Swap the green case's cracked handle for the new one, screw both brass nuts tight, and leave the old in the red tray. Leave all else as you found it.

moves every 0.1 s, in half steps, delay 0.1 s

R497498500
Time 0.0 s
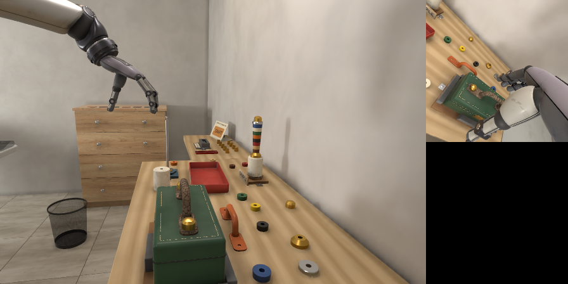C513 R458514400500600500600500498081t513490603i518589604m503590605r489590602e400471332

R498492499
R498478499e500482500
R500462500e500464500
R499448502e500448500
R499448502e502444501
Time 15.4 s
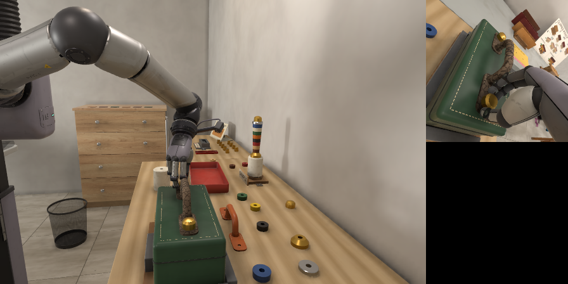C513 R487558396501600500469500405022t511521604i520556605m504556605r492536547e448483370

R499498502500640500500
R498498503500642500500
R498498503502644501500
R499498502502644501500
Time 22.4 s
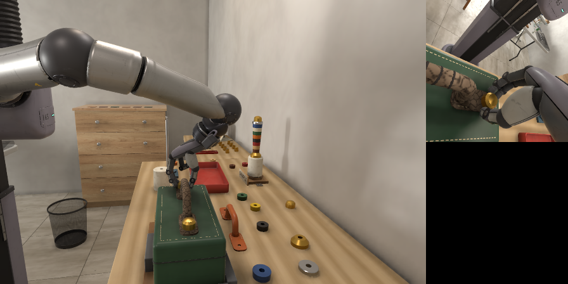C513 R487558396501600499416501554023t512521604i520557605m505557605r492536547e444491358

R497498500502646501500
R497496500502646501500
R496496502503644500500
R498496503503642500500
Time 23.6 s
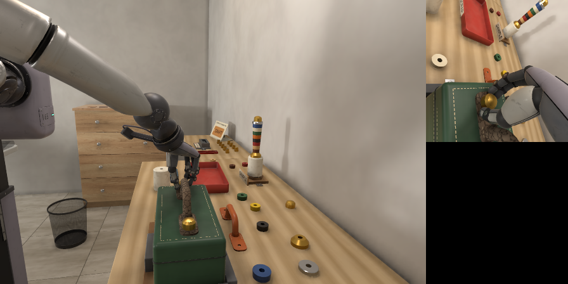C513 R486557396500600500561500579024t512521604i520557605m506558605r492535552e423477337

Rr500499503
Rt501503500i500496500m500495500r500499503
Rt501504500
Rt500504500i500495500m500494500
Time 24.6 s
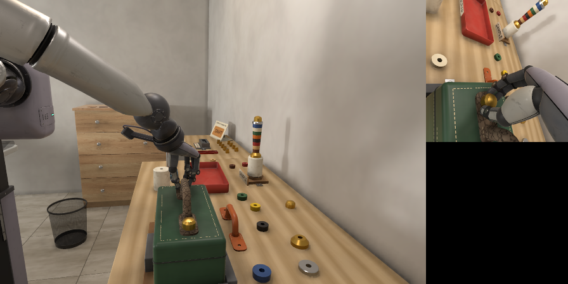C513 R486558396500600500560500580017t513524604i520553605m505553605r492533554e423479336

R500498500500396500500t501515496r500500498
R500498500500372500500t500516495m500492497r500500498
R499498502503360500500t500517494i499491497m500491496r500500498
R499498502503352500500t500519493i498489496m500490495r500500498
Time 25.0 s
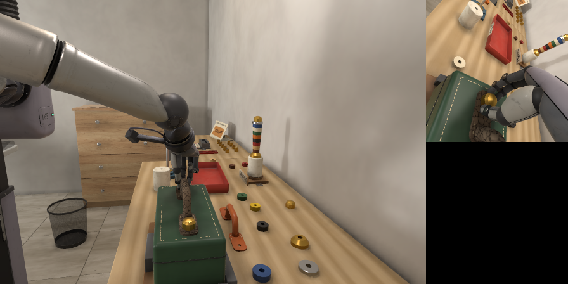C513 R487558396499600498508502600016t514525604i520554606m504553605r492534551e430488339

R499498502503352500500m500489495r500500498
R498498503503350500500r500501498
R498498503502350501500t500518493i499488496
R498498503500350500500
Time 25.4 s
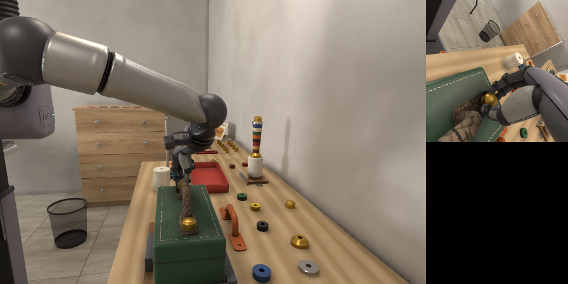C513 R487558396501600500432500573016t513525604i520554605m504553605r492534548e442491354

R499498502500352500500
R499498502498352499500i498490497r500501499
R499498502498352499500
R499498502497352500500
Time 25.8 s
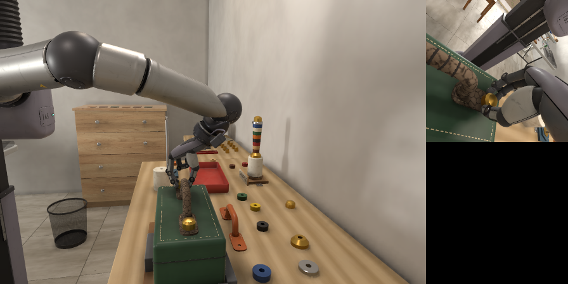C513 R487558396500600501400501499016t513525604i521553605m504553605r492535548e449491368

R499498502497352500500
R499498502498352499500
R499498502500352500500
R499498502500352500500
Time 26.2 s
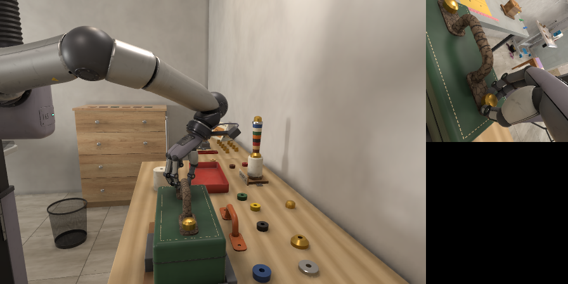C513 R487557396500600500433500425016t512524604i520553605m504553605r492535547e449486371

R499498502500376500500
R499498502500420500500
hold
hold
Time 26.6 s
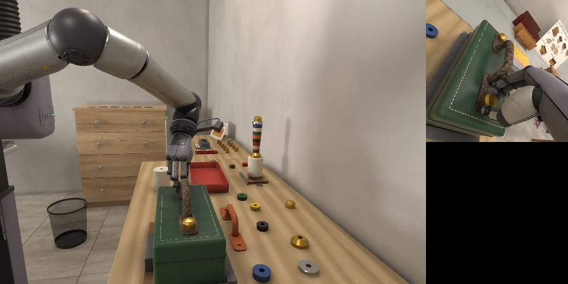C513 R487557396500600500491500400016t512524604i520552605m504553605r492535547e446482367

Rt500520493m500490496r499501499
hold
Rt500515495i498493497m500493497
R498498503500504500500t500505499i499498499m500497499r501499501
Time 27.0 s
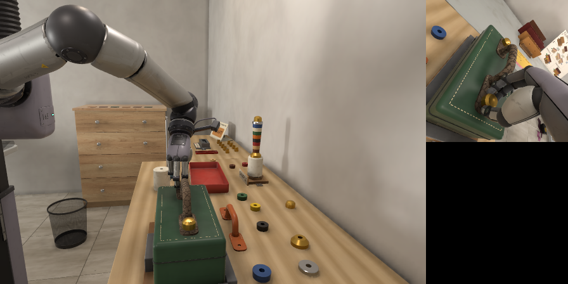C513 R487557396500600500493500400016t512524604i520552605m504553605r491536546e446481367

R498498503500506500500t501499500i500501500m500501500
R498498503500512500500t501498500i501502500m500502500
R499498502500522500500t501498500i500502500m500502500
R499498502500558500500
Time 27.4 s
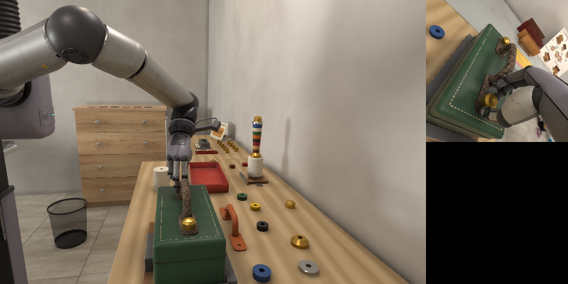C513 R487557396500600500489500401020t512522604i521555605m504555605r492535547e447482368

R499498502500596500500t500499500i500501500
R499500502500626500500i500501500m500501500e515526530
R498498503499638502500i500501500
R498498503499644502500i500501500
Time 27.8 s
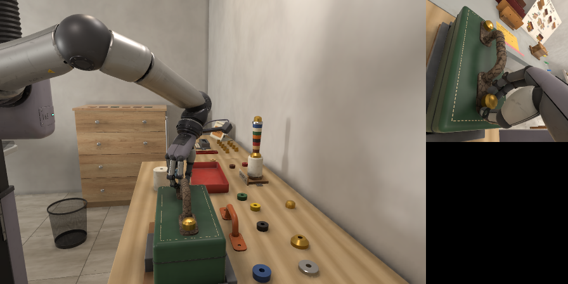C513 R487558396500600501441501419023t512521604i520556605m504556605r492535547e449486372

R498498503499644502500i500501500r500499502
R499498502500644500500r500499504
R497498500500644500500m501501500r500499505
R498496499500644500500r500500505
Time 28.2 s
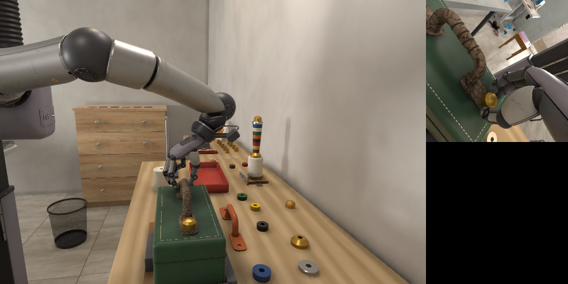C513 R487558397500600500401500487023t512521604i520557605m504557605r492534550e449490368

R497496500500644500500
R497496500502644501500
R497498500502644501500r500500501
R497496500502646501500
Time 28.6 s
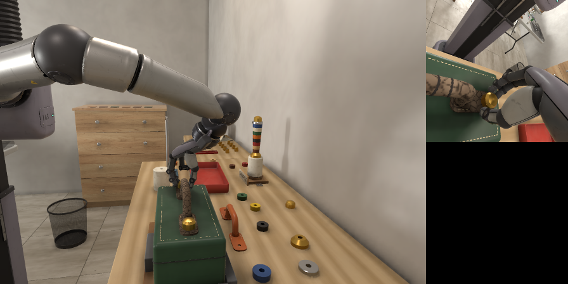C513 R487558396501600500422501563024t512521604i520557605m505558605r492534554e442489354

R498496503502646501500
R498496503502644501500
R497498505503644500500
R497498505503642500500
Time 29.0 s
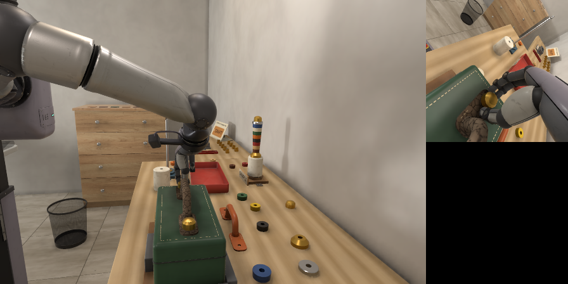C513 R487558396500600498492502600024t512521604i520558605m505558605r492534555e430486340

R495498507503636500500
R498494506504600498500
hold
R499496502
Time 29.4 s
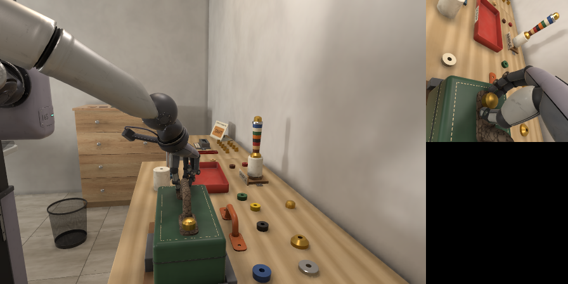C513 R486558396500600499557501582024t512521604i520557605m505558605r492534555e424475339

hold
hold
Rr500500501
R499498502500500500500t500504500i500496500m500495500
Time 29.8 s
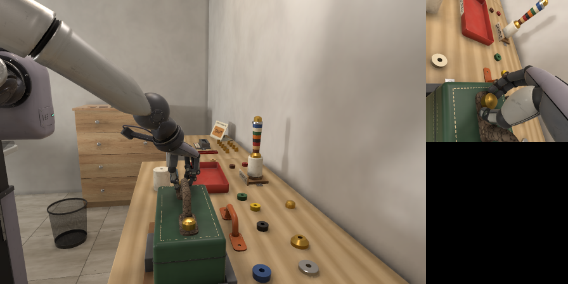C513 R486557396500600500561500579024t512521604i520557605m505558605r492534555e424474339

hold
Ri500496500m500494499
Rt500499500i499495500m500499499
Rt500503500i499498500m500497499
Rt501512497i499496498m500493497r500500498
Rt502516496i499494498m499492497
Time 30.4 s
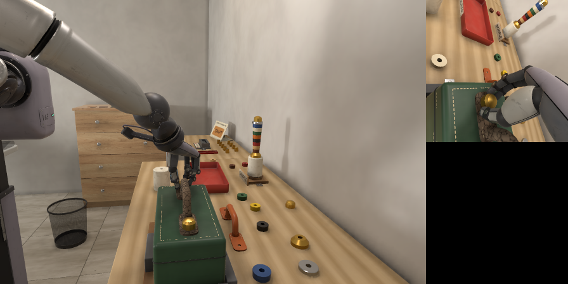C513 R486557396500600500561500579018t513523604i520553605m506554605r492534555e423474339

Ri499494498r499500497
R499498504500482500500t501514496i499493498m500491497
R499498504500442500500r500500498
R499498502500404500500r500500498
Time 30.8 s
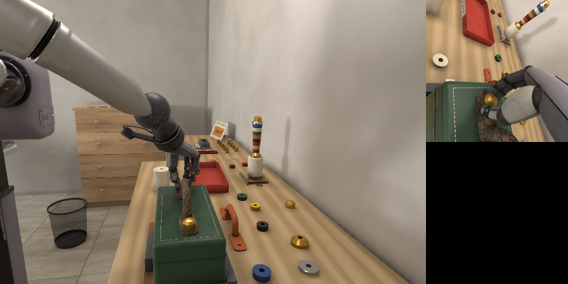C513 R487557397500600499553501585017t513523604i520552605m505553605r491534552e424478338

R498498499500374500500t501517495r500500498
R498498499503360500500t501519494i499492498m499491497r500500498
R499498502503352500500t501520493i498490497m499489496r500500498
R499498502504350501500m499489495r500501498
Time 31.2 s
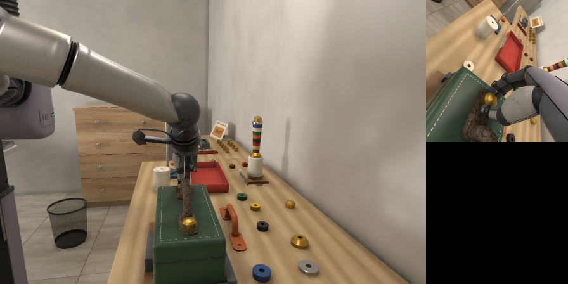C513 R487557396500600499484501599016t513525604i521554605m505554606r491534550e432488341

R498498503502350501500i498489496r500501498
R498498503502352501500
R498498503500352500500
R499498502500352500500t500519493r500501499
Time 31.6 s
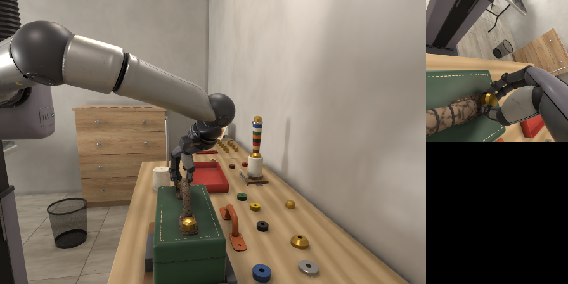C513 R487557396500600500416500554016t513525604i521553605m505553605r491535548e444491357

R499498502500352500500
R499498502498352499500
R499498502498352499500
R499498502498352499500
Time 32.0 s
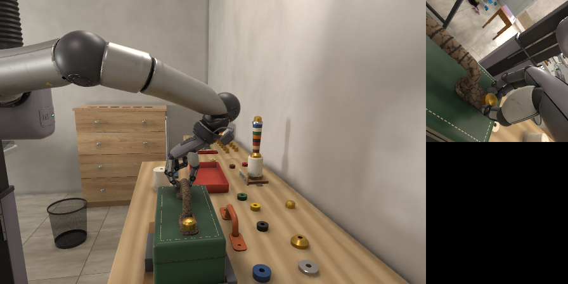C513 R487557396501600501403501475016t512525604i521553605m505553605r491536547e449490369

R499498502497352500500
R499498502497352500500
R499498502500352500500
R499498502500364500500
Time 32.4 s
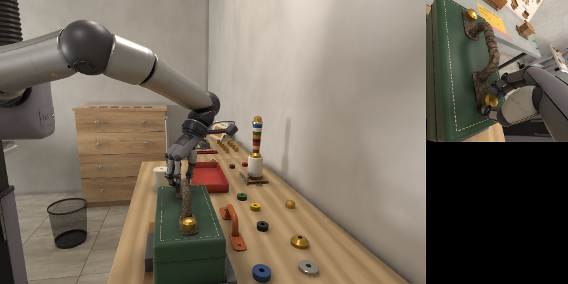C513 R487557396500600500453500411016t512524604i521552605m504553605r491536547e448484370

R499498502500406500500
hold
hold
hold
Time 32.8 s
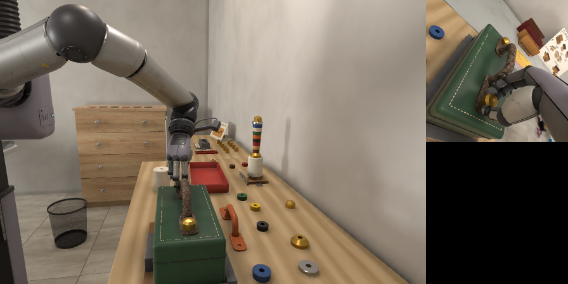C513 R487557396500600500493500400016t512524604i521552605m505553605r491536547e446481368

hold
R499498502500502500500t501518494i498492498m500491497
R499498502500506500500t501508498i499496499m500496499
R499498502500512500500t500499500i500501500m500501500
R499498502500524500500t500498500i500502500m500501500
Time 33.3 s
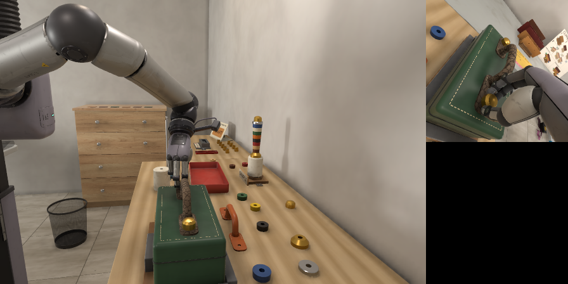C513 R487557396500600500491500400017t512524604i520553605m504554606r491536547e446481368

R498498503500558500500t500498500i500503500m500503500
R499498502500596500500t500498500
R498500503500624500500
R499500502500638500500
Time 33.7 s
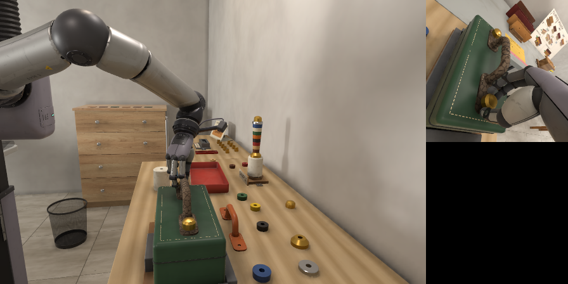C513 R487557396500600500457500410023t511521604i520556605m505557606r491536547e448484371

R498498503499642502500t501500500i500501500r500499504
R497498500499644502500
R497498500499644502500r500499504
R497498500500644500500r500499503
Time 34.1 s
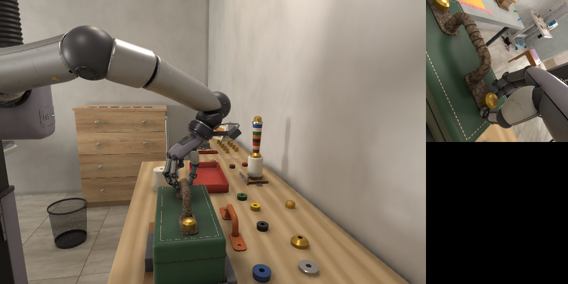C513 R487557396500600500406500467024t512521604i520557605m504557606r491535550e449490370

R499498502500644500500m501501499r500499503
R499496502500644500500r500499503
R499496502502644501500
R497496500502646501500
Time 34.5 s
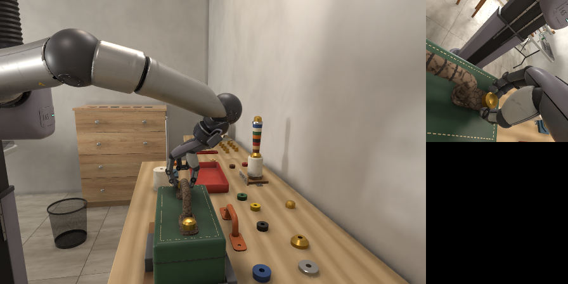C513 R487558396501600499411501545024t512521604i520557605m505558605r492534554e444491358

R497496500502646501500i499500500r500500501
R496496502502646501500
R496496502503644500500
R498498503503644500500
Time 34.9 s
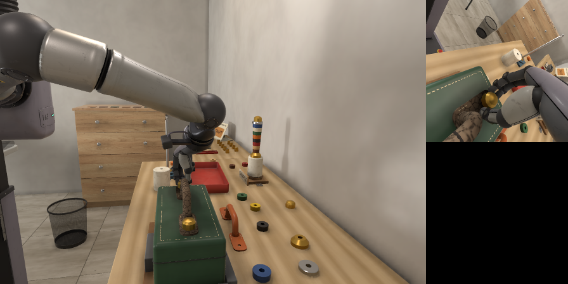C513 R487557396500600499472501596024t512521604i520558605m505558605r492534555e433488342

R497498505503638500500
R497498508503632500500
R498496506504600498500
R498494506504560498500
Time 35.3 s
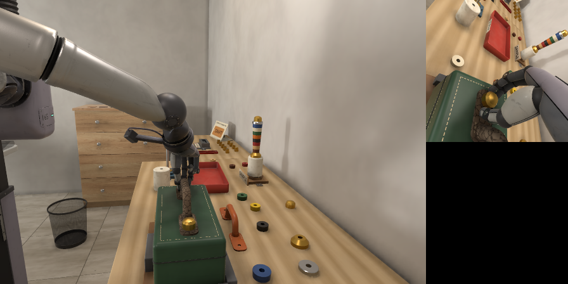C513 R487558396499600498547502588024t512521604i520557605m505558605r492534555e424479337

hold
hold
hold
hold
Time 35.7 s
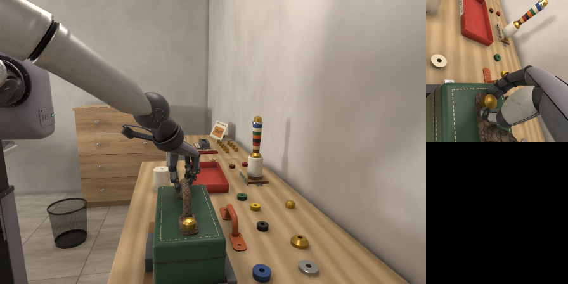C513 R487557396500600500562500579024t512521604i520557605m505558605r492534555e423475338

hold
Rt500505500i500495500m500496500
hold
Rt501500500i500495500m500496500
Rt500499500i501500500
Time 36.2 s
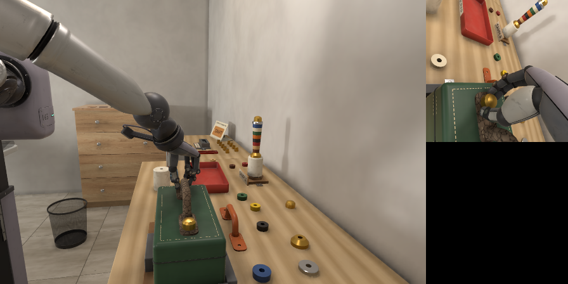C513 R487557397500600500562500579020t512522605i520553605m506554605r492534555e423475338

Rt501508498i500497499m500498499
Rt501517496i499493498m499495498r500500498
Rt502523492i498490496m499492496
R499498502r500500497
R500498503500488500500i498489497m500491497
R500498503500452500500i498489497r500500498
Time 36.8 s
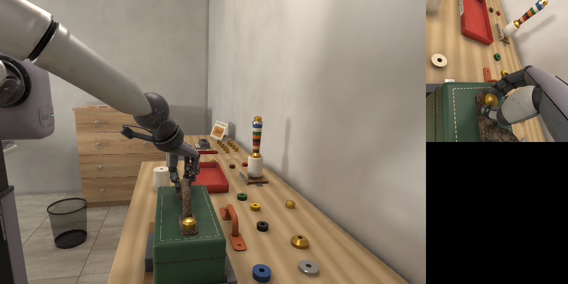C513 R486557396500600500561500580016t513524604i520553605m505554604r492534552e423476338

R500498503500414500500r500500498
R500498500500382500500r500500498
R500498500502364501500
R499498502503354500500t501520493r500501498
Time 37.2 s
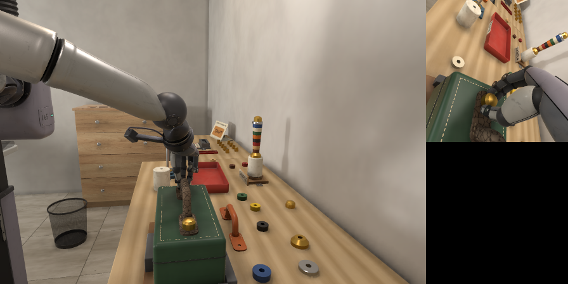C513 R486557396500600498510502599016t513525604i520553606m505553605r492534550e428487338

R499498502504350501500
R499498502503350500500
R499498502502350501500t500520493m500491496r500501498
R499498502500350500500
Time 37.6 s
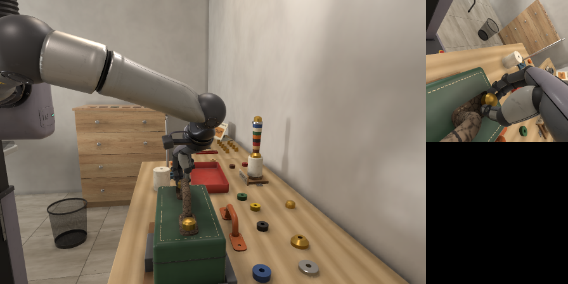C513 R487557396501600500434501575016t513525604i520553606m505554605r491535548e441491351

R499498502499350502500
R499498504499352502500
R498498503497352500500
R498498503498352499500
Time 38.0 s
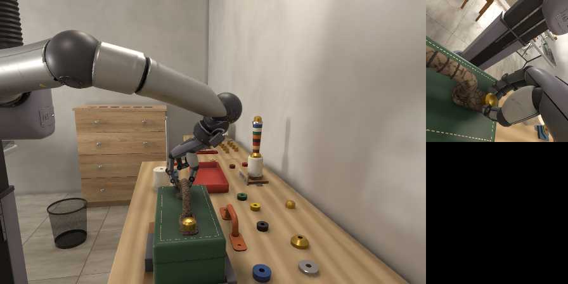C513 R487557396500600501400500501016t512525604i520553606m505554605r491536547e448491366

R498498503498352499500
R499498502498352499500
R499498502497350500500
R499498502498350499500
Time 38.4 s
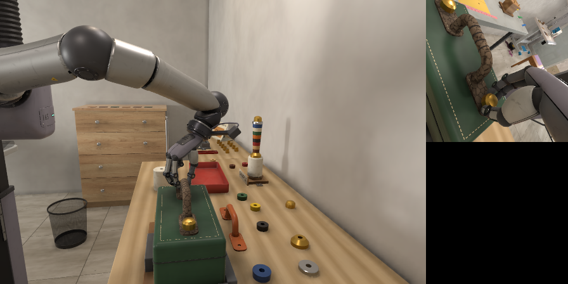C513 R487557396500600500431501427016t512524604i519553605m505554605r491536547e449487371

R499498502500356500500
R498498503500394500500
R498498503499438502500
hold
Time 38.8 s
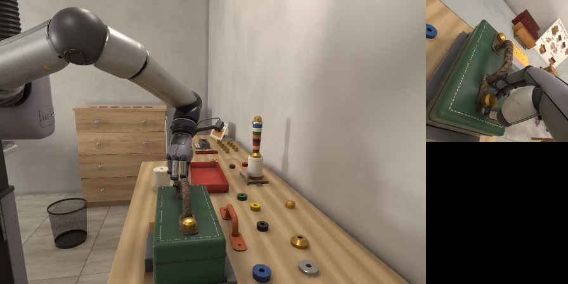C513 R487557396500600500490500401016t512524604i519553605m505554605r491536547e446481368

Rt500514496i499492497m500494498r500501500
hold
hold
R499498502501504498500t500508498i499496499m500497499
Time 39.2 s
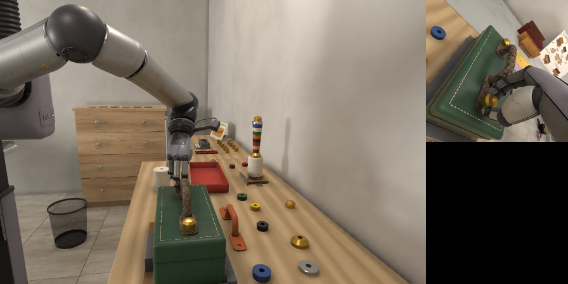C513 R487557396500600500493500400017t511524604i520553605m505554605r491536547e446481367

R499498502501508498500t500501500i500499500m500499500
R496498502500512500500t500499500i500502500m500501500r500499500
R496498502500522500500t500498500i500503500m500503500
R498500503500558500500t501498500
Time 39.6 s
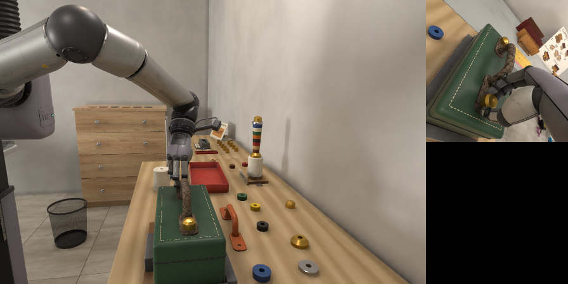C513 R487557396500600500487500401021t511522604i520555605m505556605r491536547e447481368

R499500502500596500500
R499500502500626500500
R499498502500638500500i500502500r500500502
R499498502500642500500r500499504
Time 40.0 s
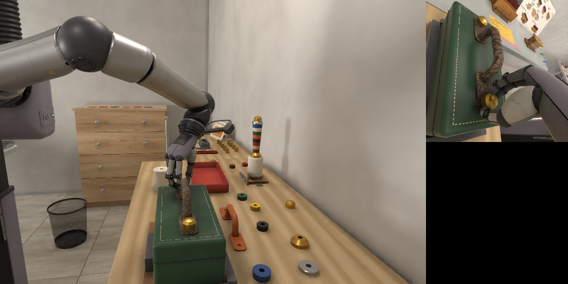C513 R487557396501600500433501426024t512521604i520557605m505557605r491535547e449486371

R497498500499644502500i500501500r500499504
R497498500499644502500r500499505
R499496502502644501500t501500500m501500500r500499504
R499498502502644501500r500499503
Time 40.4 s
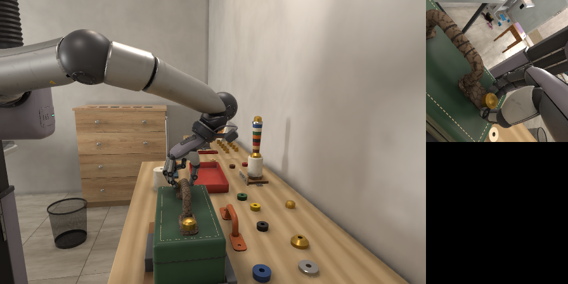C513 R487557396500600500400500497024t512521604i520558605m505557605r492534553e449491367

R499496502502644501500r500500502
R497496500499644502500
R497496500499644502500
R496496502502646501500
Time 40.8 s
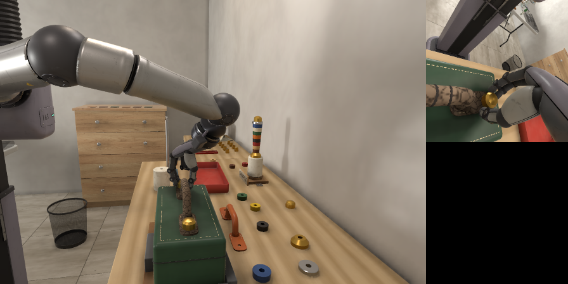C513 R487557396500600499429501570024t513521605i520558605m506557605r492534555e442490354

R496496502503646500500
R496496502503646500500
R498498503503642500500
R497498505503634500500
